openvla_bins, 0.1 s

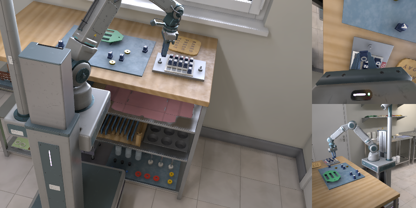R 42 -265 1653, -20 77 61, -14 -63 76, 20. Base. Camera 971, 11 -75 -65

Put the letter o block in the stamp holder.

145 136 125 125 136 136 0 128 128 128
